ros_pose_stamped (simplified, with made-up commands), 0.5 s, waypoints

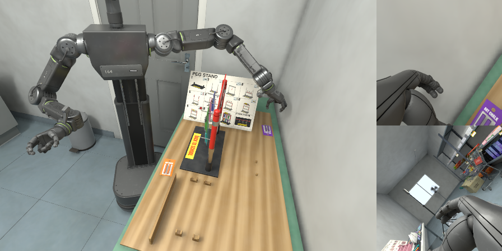R 513 -247 230, 95 31 7, 31 -95 0, 54, tips 12 6 105, 20 73 105, 5 72 105, -8 34 55, -18 32 50. L 306 781 177, -18 19 -97, -54 -84 -7, 54, tips 13 -6 105, 20 -72 105, 5 -73 105, -8 -34 55, -18 -33 50. Base. Camera 1071 135 706, -78 17 -60, 19 98 4
right_pose: {position: {x: 0.5131, y: -0.2472, z: 0.2301}, orientation: {x: -0.675, y: -0.108, z: -0.721, w: 0.113}}
right_gripper: {position: 0.0542}
right_thumb: {thumb_x: 0.0123, thumb_y: 0.0057, thumb_z: 0.1045}
right_index: {index_x: 0.0197, index_y: 0.0728, index_z: 0.1053}
right_middle: {middle_x: 0.0055, middle_y: 0.0722, middle_z: 0.1053}
right_ring: {ring_x: -0.0081, ring_y: 0.0341, ring_z: 0.0553}
right_little: {little_x: -0.0177, little_y: 0.0324, little_z: 0.0503}
left_pose: {position: {x: 0.3062, y: 0.7806, z: 0.1771}, orientation: {x: -0.952, y: 0.277, z: 0.113, w: 0.067}}
left_gripper: {position: 0.0542}
left_thumb: {thumb_x: 0.0125, thumb_y: -0.0057, thumb_z: 0.1048}
left_index: {index_x: 0.0202, index_y: -0.0721, index_z: 0.1052}
left_middle: {middle_x: 0.0053, middle_y: -0.0729, middle_z: 0.1050}
left_ring: {ring_x: -0.0084, ring_y: -0.0338, ring_z: 0.0554}
left_little: {little_x: -0.0182, little_y: -0.0331, little_z: 0.0495}
base: {forward: 0.0000, left: 0.0000, turn_left: 0.000}

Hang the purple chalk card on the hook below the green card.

right_pose: {position: {x: 0.5131, y: -0.2473, z: 0.2301}, orientation: {x: -0.674, y: -0.108, z: -0.722, w: 0.113}}
right_gripper: {position: 0.0540}
right_thumb: {thumb_x: 0.0123, thumb_y: 0.0056, thumb_z: 0.1045}
right_index: {index_x: 0.0197, index_y: 0.0730, index_z: 0.1053}
right_middle: {middle_x: 0.0054, middle_y: 0.0724, middle_z: 0.1053}
right_ring: {ring_x: -0.0081, ring_y: 0.0342, ring_z: 0.0553}
right_little: {little_x: -0.0175, little_y: 0.0324, little_z: 0.0504}
left_pose: {position: {x: 0.2979, y: 0.7966, z: 0.0539}, orientation: {x: -0.977, y: 0.199, z: 0.078, w: 0.016}}
left_thumb: {thumb_x: 0.0125, thumb_y: -0.0066, thumb_z: 0.1048}
left_index: {index_x: 0.0202, index_y: -0.0715, index_z: 0.1053}
left_middle: {middle_x: 0.0053, middle_y: -0.0714, middle_z: 0.1050}
left_ring: {ring_x: -0.0085, ring_y: -0.0336, ring_z: 0.0554}
left_little: {little_x: -0.0176, little_y: -0.0329, little_z: 0.0489}
base: {forward: 0.0001, left: 0.0000, turn_left: 0.000}
